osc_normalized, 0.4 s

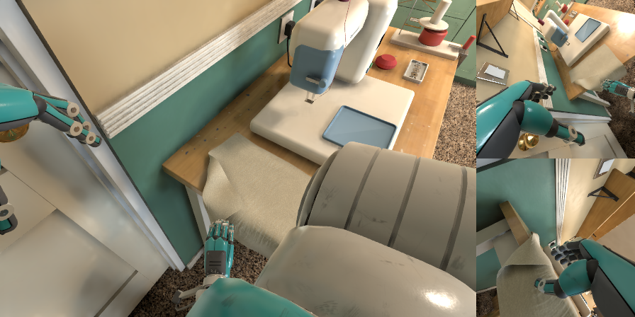R 214 -187 773, 33 -67 -67, 44 -51 74, 37, tips 10 7 82, 14 54 83, 3 54 83, -8 55 80, -18 56 72. L 247 -67 1109, 0 0 -100, -26 97 0, 63, tips 10 8 81, 14 -69 82, 3 -70 83, -8 -70 80, -19 -69 68. Head -55 52. Camera 80 -62 1256, 35 -50 -79, -82 -57 0

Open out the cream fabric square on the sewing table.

[0.022, -0.051, -0.036, -0.188, 0.046, 0.383, -0.18, 0.000, 0.000, 0.000, 0.000, 0.000, 0.000, 0.000, 0.000, 0.000, 0.000, 0.000, 0.000, 0.000, 0.000, 0.000, -0.001, -0.002, 0.000, 0.000, 0.000, 0.000, -1.00, 0.000, 0.000, 0.000, 0.000, 0.000, 0.000, 0.000, 0.000, 0.000, 0.000, 0.000, 0.000, 0.000, 0.000, 0.000, 0.000, 0.000]
